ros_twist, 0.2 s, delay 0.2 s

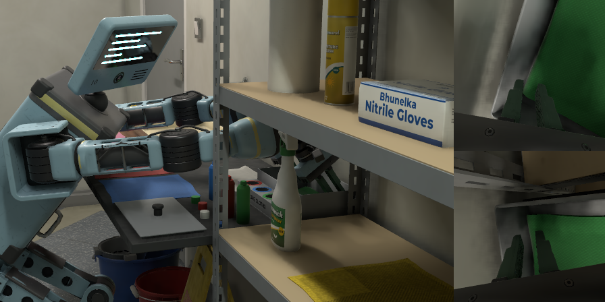R 834 -173 56, 58 -1 -82, -75 -42 -52, 18. L 771 7 55, 52 1 -86, -78 -40 -48, 18. Base. Camera 533 -1975 576, 1 98 -22, 100 0 1

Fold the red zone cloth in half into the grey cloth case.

right_twist: {linear: {x: -0.076, y: -0.026, z: 0.087}, angular: {x: -0.11, y: 0.28, z: -0.07}}
right_gripper: {position: 0.024}
left_twist: {linear: {x: -0.081, y: -0.031, z: 0.083}, angular: {x: -0.05, y: 0.18, z: -0.03}}
left_gripper: {position: 0.024}
cmd_vel: {linear: {x: 0.000, y: 0.000}, angular: {z: 0.00}}
